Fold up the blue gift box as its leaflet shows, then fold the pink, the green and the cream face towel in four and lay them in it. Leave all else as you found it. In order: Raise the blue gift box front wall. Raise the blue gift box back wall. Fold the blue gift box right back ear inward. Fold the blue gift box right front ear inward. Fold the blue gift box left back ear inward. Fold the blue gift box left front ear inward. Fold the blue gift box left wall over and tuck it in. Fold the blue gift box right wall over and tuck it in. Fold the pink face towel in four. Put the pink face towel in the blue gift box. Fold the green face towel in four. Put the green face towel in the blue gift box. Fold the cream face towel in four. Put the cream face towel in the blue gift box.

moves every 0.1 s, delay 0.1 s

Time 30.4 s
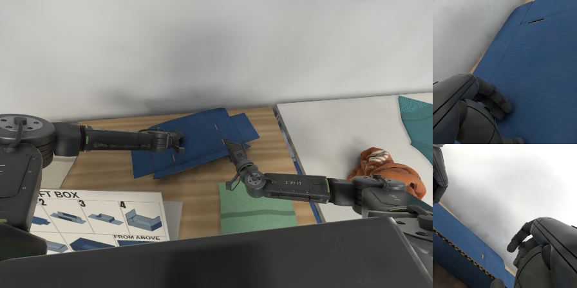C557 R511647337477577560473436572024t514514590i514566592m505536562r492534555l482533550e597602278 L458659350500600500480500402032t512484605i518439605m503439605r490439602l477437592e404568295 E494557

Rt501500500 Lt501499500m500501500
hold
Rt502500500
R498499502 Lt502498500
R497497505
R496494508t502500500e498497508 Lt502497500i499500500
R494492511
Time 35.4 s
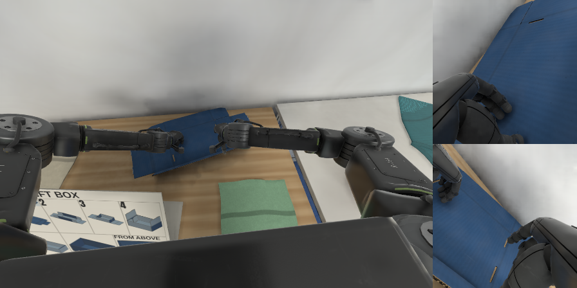C557 R503636341498600505465494594061t513489603i513589604m505536563r492534556l482533550e587586302 L458659349500600500480500402029t513481605i518439605m503439605r490439602l477437592e404568294 E494557

Ri504501500m498546538r497539545l497520538
Rm499546525r498555536l493549534 Lt499498499
Rm500536508r499549516l494554515
Rm500517500r500523500
Rr500510498l500513495
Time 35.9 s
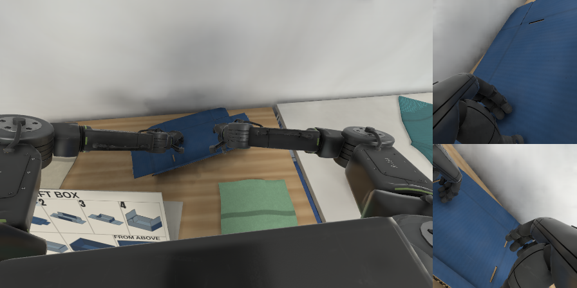C557 R503636341498600505465494594081t513490603i518590604m503585606r489584604l476580590e587586302 L458659350501600500480500402029t513482604i517440605m503439605r490439602l477437592e404568294 E494557

R500500499l500505497 L499505499
R500502496501500500500 L499502501e504496504
R499504493502500500500 L499497503e503493504
R498506491504500501500 L499493507t500498500
R497508490505500502500 L499490511t500501501i500496500
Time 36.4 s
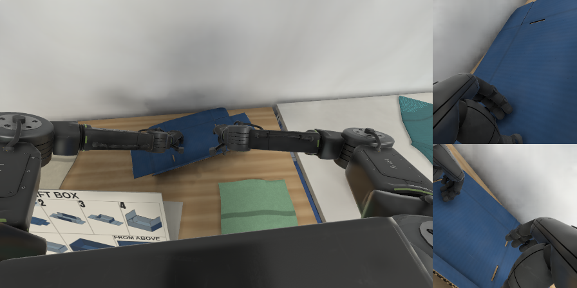C557 R503637339498600506465493593081t513490603i518590604m503590605r489590602l477586587e587587301 L458659350501600500480500402028t512480604i518439606m503439605r490439602l477437592e404567294 E494557

R497510491506500502500 L500491515t501502501i500500499
R497512493506500502500 L500495518i500502499
R498513497506500502500 L499498521i500502500
R498514500506500502500 L499500520
R499514501505500502500 L498503516e509506504
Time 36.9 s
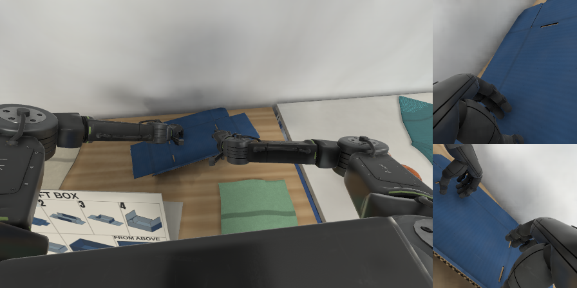C557 R502642337495599515465484593081t513490603i518590604m503590605r489590602l477586587e587591297 L458657357500600500480500402030t513482605i518439605m503439605r490439602l477437592e407565297 E494557

R499512502504499502500 L498506510e506510501
R500507502 L498508505e505511500
R500504502 L499507501e504508500
R499501503 L500506499e503506500
R498500504 L500504499e502505500
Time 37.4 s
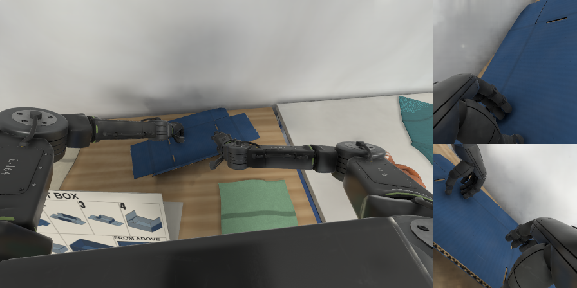C557 R502646338493598519465480592081t513490603i518590604m503590605r489590602l477586587e587594295 L457659361500600500480500402030t513482605i518439605m503439605r490439602l477437592e410568297 E494557

R497498508
R496498512
R494496516
R493495517
R492493520
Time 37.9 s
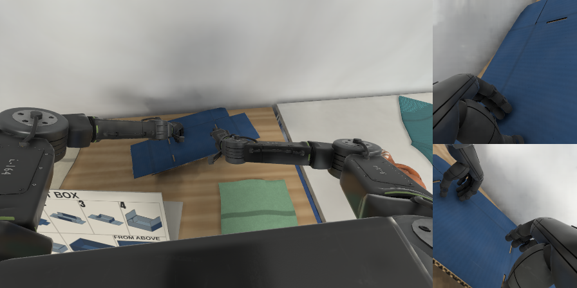C557 R500645342493598519465480592081t513488603i518590604m503590605r489590602l477586587e585593298 L457659361500600500480500402030t512482605i518439605m503439605r490439602l477437592e410568298 E494557

R492494521e489493511 Lm500501500
R491496523t500503501 Lt500500499
R491498523501501500500t500504501
R491500523
R491502523t500504501
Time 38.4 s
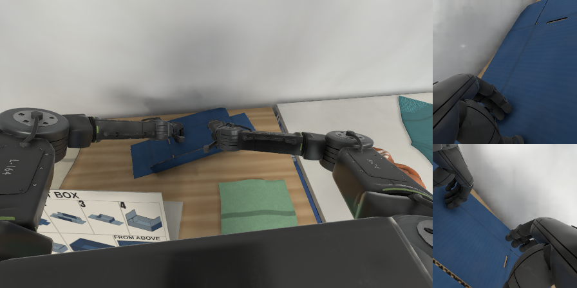C557 R496643352493598519465480592081t512488602i518590604m503590605r489590602l477586587e580591302 L457659362500600500480500402030t512482604i518440605m503440605r490439602l477437592e410568298 E494557

R492505523t500505502 Li500499500m500499500
R492507521
R493509519t500507502 Lt501500501
R494511516
R495511513t500508502
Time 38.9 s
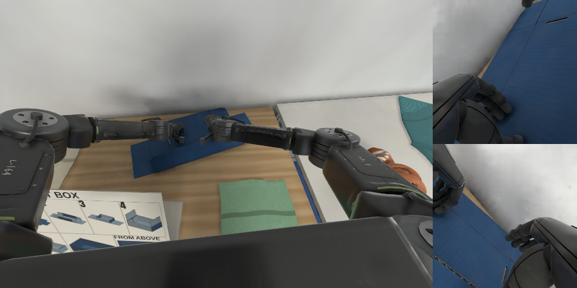C557 R493645362493598519466480592081t512487602i518590604m503590605r489590602l477586587e574591305 L457659362501600500480501402030t512482604i518440605m503440605r490439602l477437592e410568298 E494557

R496510511t501508503
R497509508t501509503
R498508506
R499507504t501513504e496500501
Rt501515504
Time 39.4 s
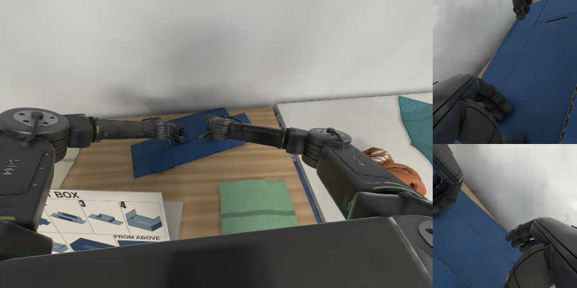C557 R492649366493598518466480592081t512483601i518590604m503590605r489590602l477587586e570592306 L457659362500600500480500402029t513481604i518439605m503439605r490439602l477437592e410568298 E494557

Rt501516505
Rt502518505 Li501500500
Rt502519505 Lt501502500
hold
Lt501503501
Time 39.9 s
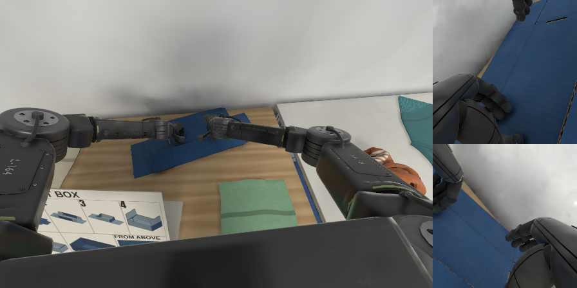C557 R491649366494598518466481592081t512484601i518590604m503590605r489590602l476587586e569591307 L457659362500600500480500402029t513481604i518439605m503439605r490439602l477437592e410568299 E494557

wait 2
Rt501517505 Li499500500
hold
Lt501504500
hold
R501502499
R502498496 Lt501504501
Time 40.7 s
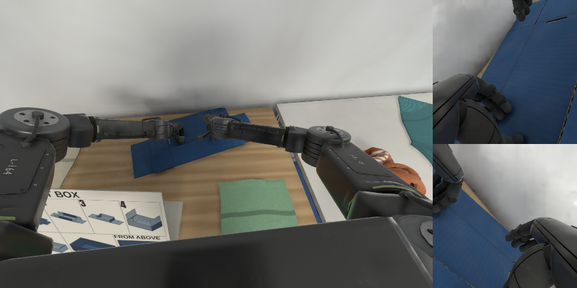C557 R491649366494598518466481592081t512484601i518590604m503590605r489590602l476587586e569591307 L457659362500600500480500402029t513481604i517439605m503439605r490439602l477437592e410568299 E494557

R504494491t501518505
R505490488
R507488483501500501500t501515503
R508487479500500500500t501511502 Li500500501
R509490475498500499500
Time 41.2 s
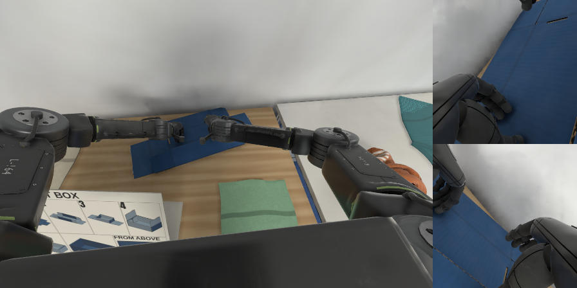C557 R494645360493598519466480592080t513497605i518590604m503590605r489590602l476587586e573591305 L457659362500600500480500402030t513482605i517439605m503439605r490439602l477437592e410568298 E494557

R510494473496500498500t501503500
R510499473494500498500t501500500e513495498
R510502473492500497500t500497499e511495498
R509504474492500497500t500496499e509497498 Li501499500
R509505475493500497500t500495498e508499496
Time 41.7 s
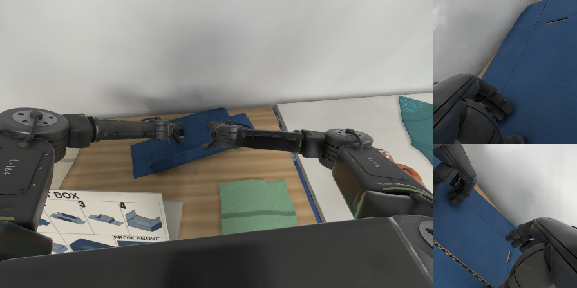C557 R498644349496599512465487593078t514499605i518590604m503590605r489590602l476587586e580590303 L457659362500600500480500402030t513482605i517440606m503439605r490439602l477437592e410568298 E494557

R508505478495500498500t499493499
R506505482496500499500t499493499
R504503488t499495499 L500504498i500499500
hold
hold
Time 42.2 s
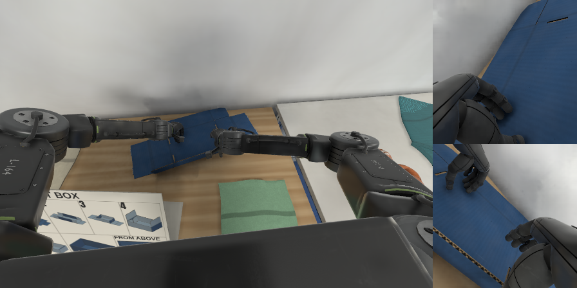C557 R500646342498600506465494594081t513490603i518590604m503590605r489590602l476587586e583590301 L457659362500600500480500402030t513482605i518440605m503439605r490439602l477437592e410568298 E494557

hold
Lt500502500
R500500500 Li500499500
hold
hold
Li500499500
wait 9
Lt500501501
Lm500500501
hold
R500500499t500510501i500490501m500495500r500495500l500496502
R501501497502500501500
R501502496504500501500t500509501i500492501m500495500l500496502 Li500501500
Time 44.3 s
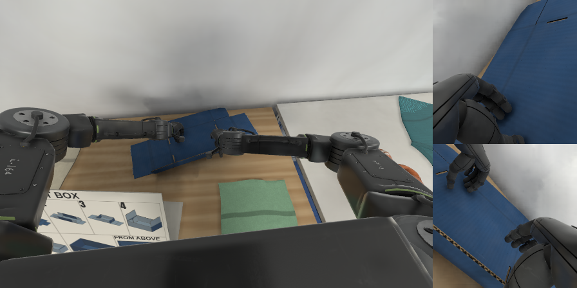C557 R501646341498600505465494594079t513494604i518584605m503587605r489588602l477584588e583590301 L457659362500600500480500402030t513482605i518439605m503439606r490439602l477437592e410568298 E494557

R502503494506500502500t500507500i500493500m500495500r500496500l500495502 Lt500501500m500500499
R502504494507500502500t500507500i500493500m500495500r500495500l500495502
R502503494507500503500t500506500i500494500m500495500l500494502
R502503494507500503500t500507500i500494500m500495500r500495500l500495501
R502503495506500502500t500506500i500494500m500495500r500495500l500496500 Lt500502500m500500501
